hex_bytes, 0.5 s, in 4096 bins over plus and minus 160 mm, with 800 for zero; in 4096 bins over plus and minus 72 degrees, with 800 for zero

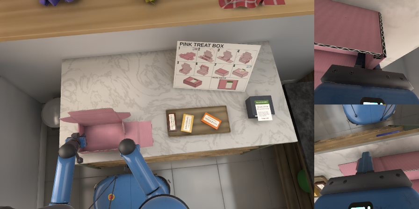R -138 1259 143, -1 100 0, -100 -1 -9, 0. L -418 1269 232, -4 88 47, -100 0 -9, 13. Base. Camera 1292, 0 95 31, 100 0 0

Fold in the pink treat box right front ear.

4A398D82B8097FC804FFF800800800800800800FF9800800800
